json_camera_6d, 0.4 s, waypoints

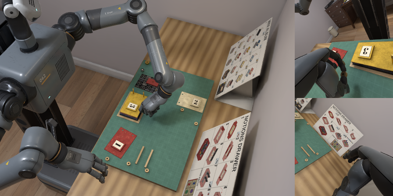R -199 232 944, -1 58 81, 99 11 -7, 96, tips 17 -13 122, 29 106 123, 6 107 125, -18 107 121. L 13 66 1337, 1 59 81, 87 -40 28, 4, tips 17 -32 107, 25 -59 109, 6 -45 63, -14 -42 56. Base. Camera 1205, 0 -59 -81
{"right": {"position": [-0.199, 0.232, 0.944], "rotation": [0.128, -0.806, 0.577, 0.992, 0.108, -0.069], "gripper": 0.096, "thumb": [0.017, -0.013, 0.122], "index": [0.029, 0.106, 0.123], "middle": [0.006, 0.107, 0.125], "ring": [-0.018, 0.107, 0.121]}, "left": {"position": [0.013, 0.066, 1.337], "rotation": [-0.486, -0.705, 0.516, 0.874, -0.396, 0.281], "gripper": 0.004, "thumb": [0.017, -0.032, 0.107], "index": [0.025, -0.059, 0.109], "middle": [0.006, -0.045, 0.063], "ring": [-0.014, -0.042, 0.056]}, "base": [0.000, 0.000, 0.000]}

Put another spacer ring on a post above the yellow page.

{"right": {"position": [-0.199, 0.231, 0.944], "rotation": [0.128, -0.806, 0.578, 0.992, 0.108, -0.069], "gripper": 0.096, "thumb": [0.017, -0.013, 0.122], "index": [0.029, 0.106, 0.124], "middle": [0.006, 0.107, 0.125], "ring": [-0.018, 0.107, 0.121]}, "left": {"position": [-0.016, -0.024, 1.383], "rotation": [-0.484, -0.710, 0.512, 0.875, -0.393, 0.283], "gripper": 0.000, "thumb": [0.018, -0.035, 0.106], "index": [0.025, -0.054, 0.107], "middle": [0.006, -0.045, 0.063], "ring": [-0.013, -0.042, 0.056]}, "base": [0.000, 0.000, -0.001]}
